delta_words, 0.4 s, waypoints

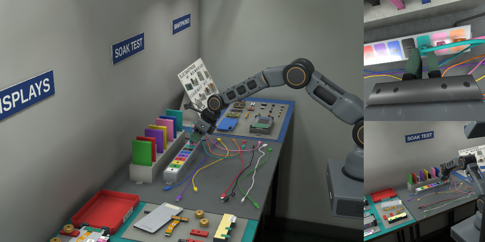R 55 724 1811, -48 87 15, 30 0 95, 13. Base. Camera 802, 0 34 94, 100 0 0

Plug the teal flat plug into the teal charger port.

R down 14 tipaway 0 close 13 B500500500
